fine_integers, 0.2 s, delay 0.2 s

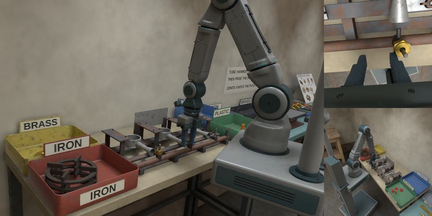R 352 -34 47, 0 -1 -100, -31 -95 0, 38. Base. Camera -29 960 470, 44 -86 -26, -87 -48 9
35184,-3356,4728,30982,-4901,82,3780,0,0,0

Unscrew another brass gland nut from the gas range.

35441,-6315,4711,30954,-5030,144,3793,-18,0,-14
